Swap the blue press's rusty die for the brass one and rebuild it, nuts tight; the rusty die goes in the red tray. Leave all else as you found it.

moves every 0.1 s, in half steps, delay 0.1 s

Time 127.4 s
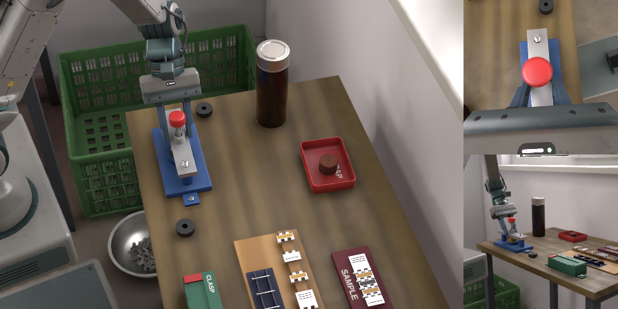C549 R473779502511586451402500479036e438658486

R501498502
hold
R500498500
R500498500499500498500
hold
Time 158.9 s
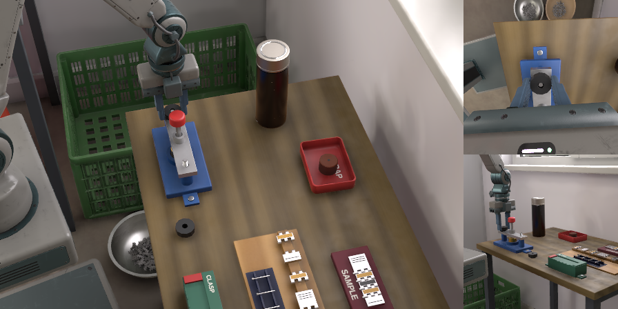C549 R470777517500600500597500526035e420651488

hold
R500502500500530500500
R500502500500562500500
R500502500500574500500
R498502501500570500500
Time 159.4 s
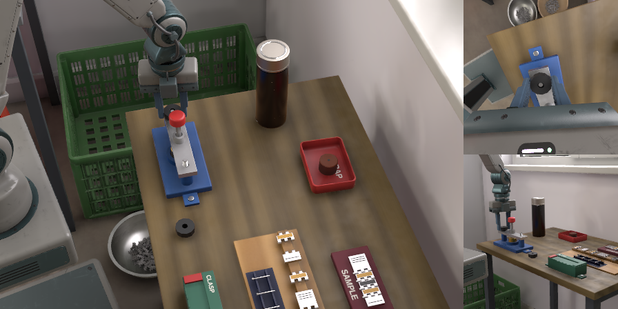C549 R470777517500600500600500497035e420651490

R498502501500544500500
hold
hold
R498502501500532500500
R498502501500562500500
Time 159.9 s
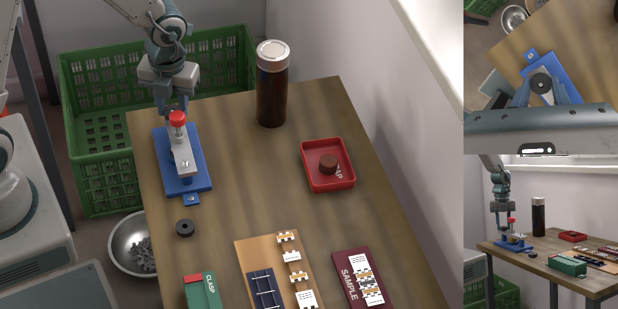C549 R470777517500600500595500468035e418651491

R498502501500574500500
R498502501502570499500
R498502501500546500500
hold
R498502501501506502500
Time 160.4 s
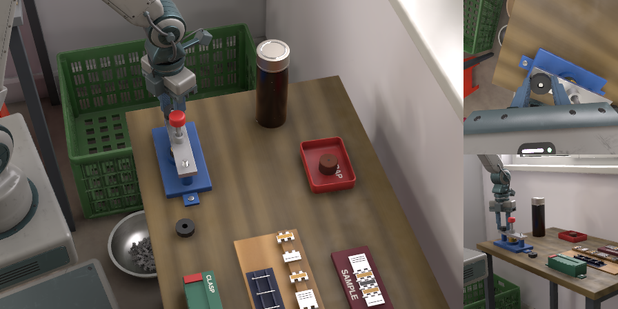C549 R470777517501600500567499426034e416651494

hold
hold
R500500500500500500500
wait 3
R500500500500500500511
hold
R500498500
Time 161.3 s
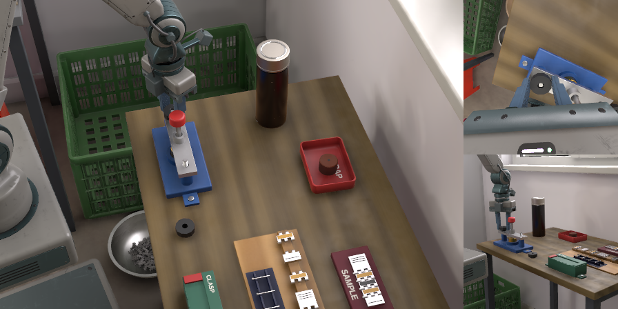C549 R470777517501600500566499425045e416651495

R500484500500502500500
R497462499500500500504
R499430494500482500500
R502404486500456500500
R503398468500428500500
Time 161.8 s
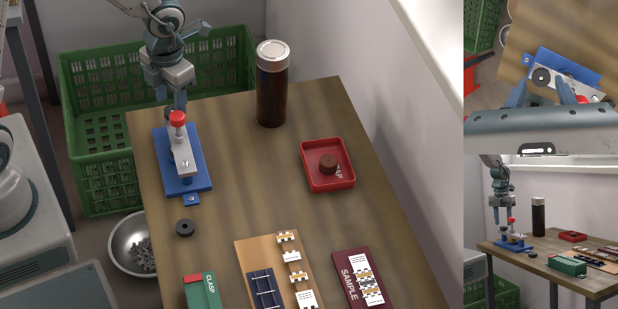C549 R470769517501600500570499428049e412648490

R505408449500406500500
R508428428500394500500
R510448413498390501500
R510474405498392501500
R511496402498394501500
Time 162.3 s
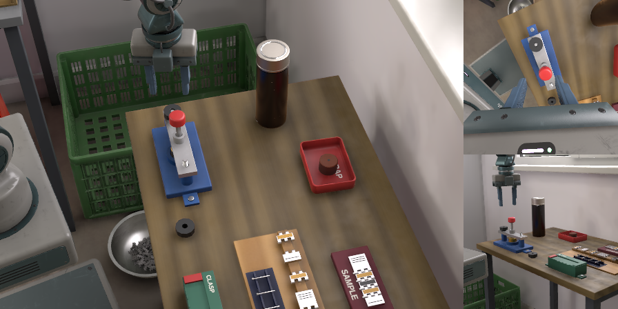C549 R472747501501600500600499505049e402643470

R510518405500396500500
R511534411500398500500
R510548418499398498500
R510558427499398498500
R508566432497400499500
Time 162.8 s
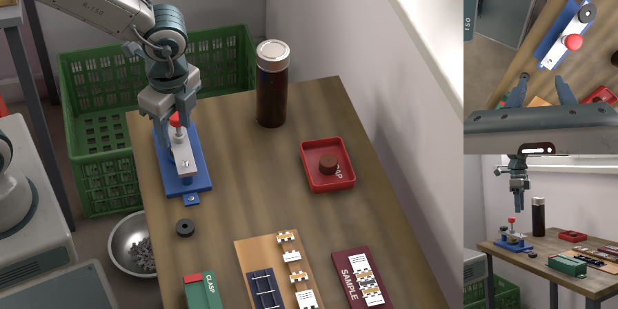C549 R474752476500600501553499585049e402643467

R508574441498400501500
R507580448500400500500
R506590453499406498500
R505592460499420498500
R502576472499450498500
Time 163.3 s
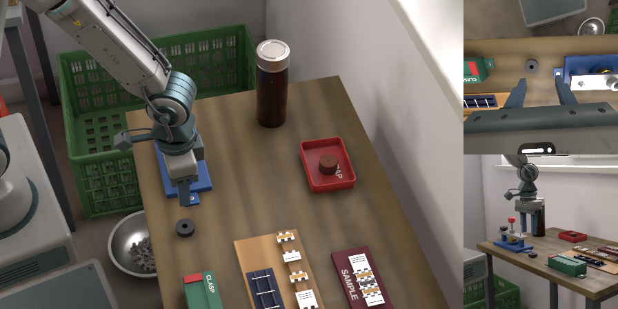C549 R476773461500600501466500594049e420647470

R501552484499476498500
R499524494
hold
R500500500
hold
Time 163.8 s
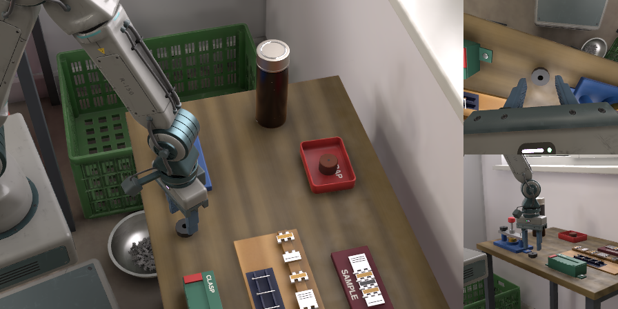C549 R476785456501600500444500583049e431651469

R502504499
R503516501
R503530501
R502536499
R502530499
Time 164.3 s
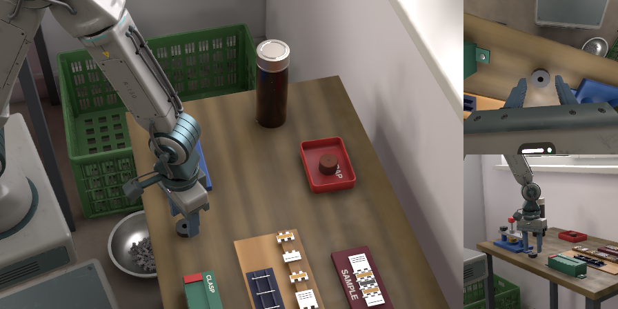C549 R477788457501600500444500583049e434653469

R500516500
hold
hold
R500500500500500500460
R500500500500500500460
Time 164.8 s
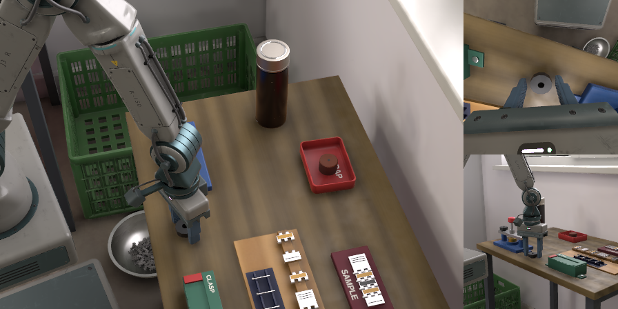C549 R477793456501600500444500583049e438655469

R500500500500500500460
R500500500500500500490
R500500500500500500490
R500500500500500500490
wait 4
R500480500500494500500
R500460500500482500500
R500448504500450500500
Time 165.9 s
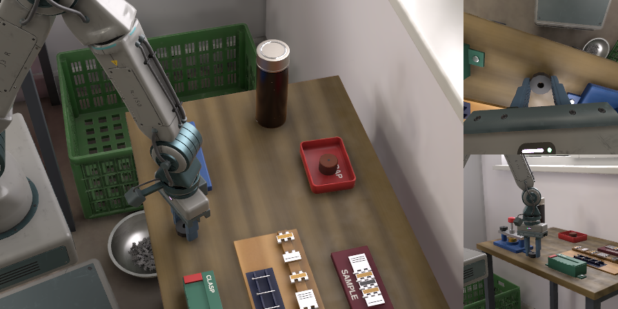C549 R477791456501600500443500582034e437655469

R500446509500416500500
R500446513500400500500
R500450518500396500500
R500456524498396501500
R501462530498396501500
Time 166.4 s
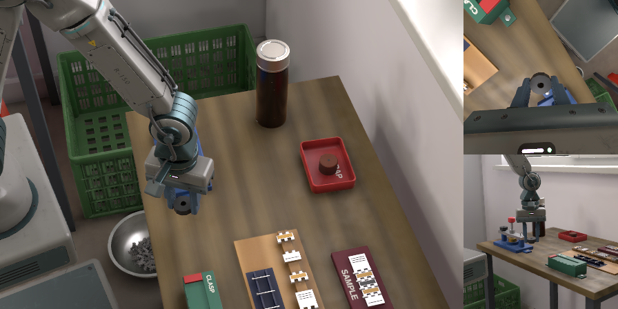C549 R477777459501600500403500523034e424648464

R499466536500396500500
R499470540502394499500
R501474544500394500500
R500480547500396500500
R501488548500396500500
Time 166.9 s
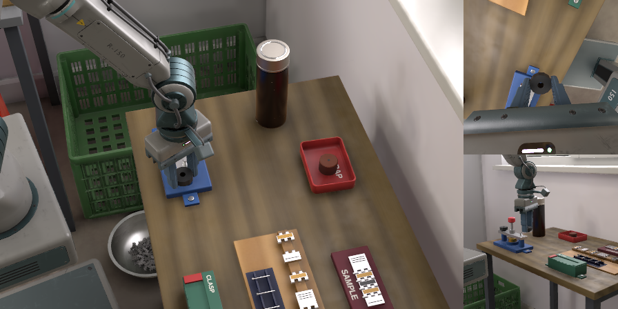C549 R477768469500600500427500432034e416645464

R501494548500396500500
R502502550500400500500
R501510548500410500500
R499520531502440499500
R500528513502470499500
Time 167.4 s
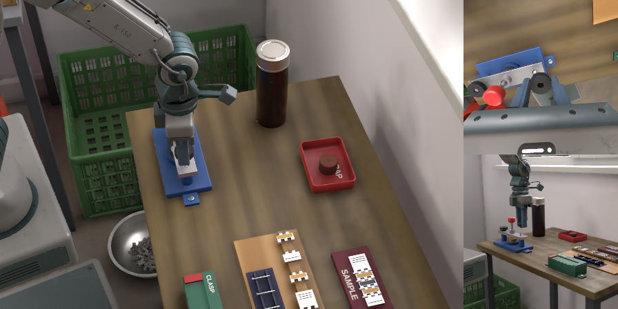C549 R477767482500600499511499401034e418646465

R499520503
R500508500500498500500
hold
hold
R500502500
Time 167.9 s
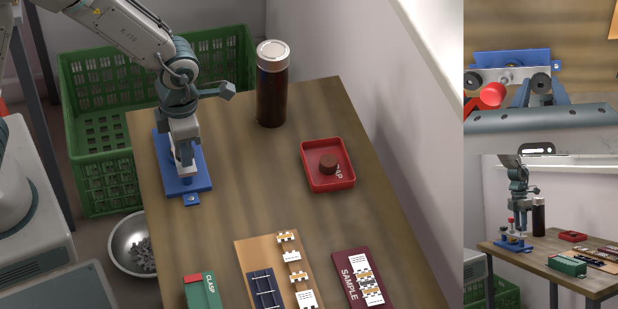C549 R477772484501600500525500403034e421647465

R500506500e510504493
R502512499e515506491
R502516499e516506492
R500516500e514506493
R500516500500508500500e515506495
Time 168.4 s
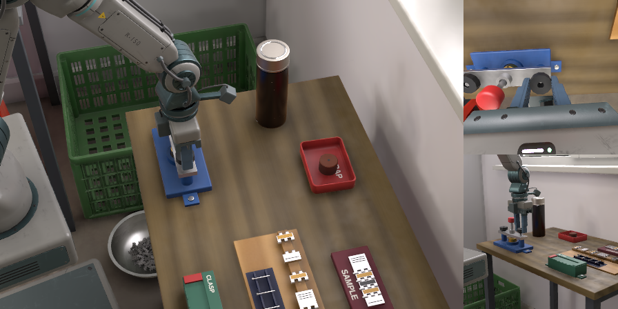C549 R477774484500600500524500403034e424648463

R500510500500546500500
R500504500500588500500
R500502500500608500500
R500502500500612500500
R500502500500614500500
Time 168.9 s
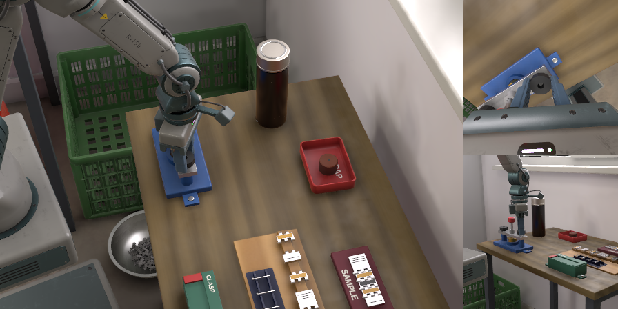C549 R477776484501600500462500408034e425648465

R500502500500614500500
R501502502500614500500
R501502502502614499500
R501502502502614499500
R501502502503612501500
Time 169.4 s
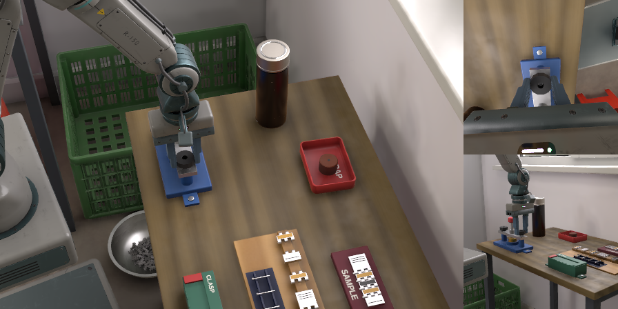C549 R477776484500600500401500487034e424648470

R501502502502612499500
R501502502502612499500
R501502502502614499500
R501502502500614500500
R501502502502612499500
